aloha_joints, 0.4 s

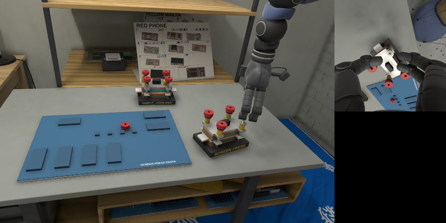R joints 126 57 -126 137 -73 8 36, 526 -318 135, 1 0 -100, -64 77 0, 34, tips 0 -29 158, 15 27 160, -15 27 160. Torso joints 633. Base. Camera 170 296 522, 66 -54 -52, -60 -80 7
[2.191, 0.997, -2.201, 2.400, -1.273, 0.141, 0.632, 0.22, 0.000, -0.029, 0.158, 0.015, 0.027, 0.160, -0.015, 0.027, 0.160, 0.633, 0.000, 0.000, 0.000]

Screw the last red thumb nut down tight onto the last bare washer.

[2.259, 0.996, -2.182, 2.399, -1.305, 0.224, 0.632, 0.22, 0.000, -0.029, 0.158, 0.015, 0.027, 0.160, -0.015, 0.027, 0.160, 0.634, 0.000, 0.000, 0.000]
